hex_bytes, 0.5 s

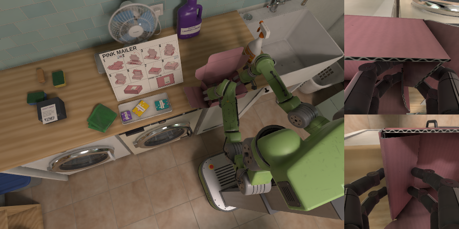R 419 1070 625, -18 98 12, -93 -13 -34, 39, tips 19 -31 146, 18 24 146, -18 18 146, -18 -32 146. L 245 1100 562, -17 93 34, -93 -4 -35, 0, tips 18 14 143, 18 -1 143, -18 -4 145, -18 11 146. Base. Camera 2021, 2 93 36, 100 -2 0

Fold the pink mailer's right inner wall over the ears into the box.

80C7E78388D180380BAC58017DA8038008008008007EA8018007D28028057FD81180C8F47FFFFF7FC7EB7F980081E7F880D8297E98007DA7F2800800800
